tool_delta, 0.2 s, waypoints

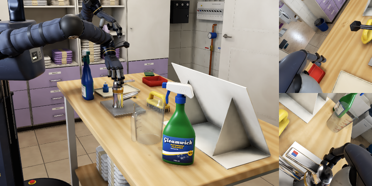R -106 367 1355, 0 100 0, 43 0 -90, 38, tips 15 20 124, 24 73 125, 6 73 125, -10 40 64, -21 39 57. L -167 170 1610, 0 100 0, -100 0 8, 96, tips 15 12 123, 24 -105 124, 6 -106 125, -10 -40 66, -22 -39 60. Base. Camera 1382, 0 30 96, 100 0 0

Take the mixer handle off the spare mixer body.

R500500497500500500484t506549477i497474492m499475489r500500497l501500498 L500500500t500500500i500500500m500500500r500500500l501500500 B500500500
